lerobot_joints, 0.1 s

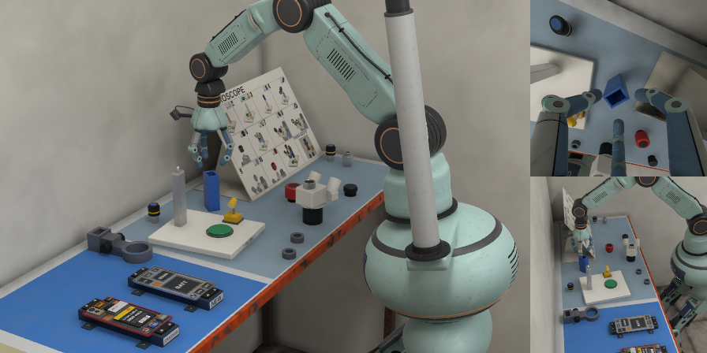R joints 20 33 85 5 50 89, 518 -198 899, 4 -1 -100, -38 -93 -1, 54, tips 0 -35 147, 31 17 147, -31 17 147. Torso joints 236. Base. Camera -305 1759 1683, 30 -88 -37, -95 -32 -1
{"j1.pos": 20.5, "j2.pos": 33.1, "j3.pos": 85.5, "j4.pos": 4.6, "j5.pos": 50.1, "j6.pos": 89.0, "grip.pos": 38, "thumb_x.pos": 0.0, "thumb_y.pos": -35.3, "thumb_z.pos": 147.0, "index_x.pos": 30.6, "index_y.pos": 17.2, "index_z.pos": 146.9, "middle_x.pos": -30.6, "middle_y.pos": 17.5, "middle_z.pos": 146.7, "t1.pos": 236.0, "forward.pos": 0.0, "left.pos": 0.0, "turn_left.pos": 0.0}

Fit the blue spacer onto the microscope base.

{"j1.pos": 20.4, "j2.pos": 34.3, "j3.pos": 83.9, "j4.pos": 4.3, "j5.pos": 51.9, "j6.pos": 87.7, "grip.pos": 39, "thumb_x.pos": 0.0, "thumb_y.pos": -35.7, "thumb_z.pos": 147.1, "index_x.pos": 31.3, "index_y.pos": 17.5, "index_z.pos": 147.0, "middle_x.pos": -31.6, "middle_y.pos": 17.6, "middle_z.pos": 147.0, "t1.pos": 236.0, "forward.pos": -0.1, "left.pos": 0.0, "turn_left.pos": 0.0}
